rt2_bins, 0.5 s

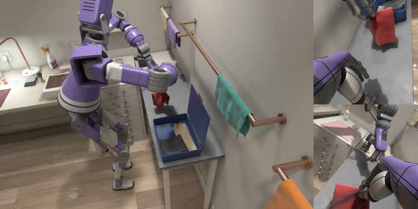R 389 11 892, -7 0 -100, -1 100 0, 0, tips 15 38 125, 22 51 126, 3 52 126, -12 47 122. L 364 219 838, -9 10 -99, -67 73 13, 36, tips 15 -21 125, 21 -72 125, 4 -72 125, -12 -73 122. Base. Camera 232 -1134 1757, 8 75 -65, 99 -16 -6

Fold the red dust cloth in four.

0 128 128 128 128 128 128 255 128 128 128 128 128 128 128 128 128 128 128 128 128 128 128 128 128 128 159 128 128 128 128 128 128 128 128 128 128 128 128 128 128 128
